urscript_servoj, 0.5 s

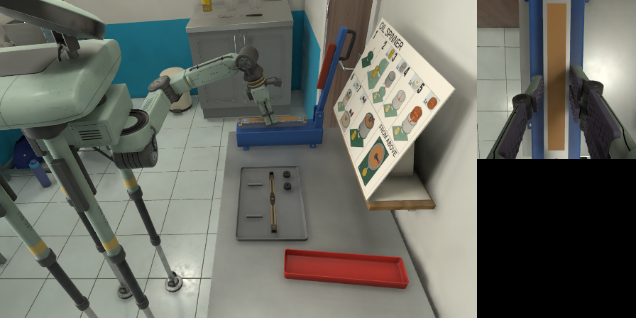R joints -89 89 68 108 -92 -93 166, 666 273 113, 31 -3 -95, -8 -100 0, 31. Torso joints 609. Base. Camera 554 -779 778, -2 77 -63, 100 -4 -8
servoj([-1.5582, 1.5588, 1.1929, 1.8860, -1.6022, -1.6306, 2.8941])
rq_move(188)
set_torso([0.609])
set_base([0.000, 0.000, 0.0000])

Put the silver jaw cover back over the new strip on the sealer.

servoj([-1.5623, 1.5409, 1.2078, 1.8969, -1.5825, -1.6209, 2.8939])
rq_move(202)
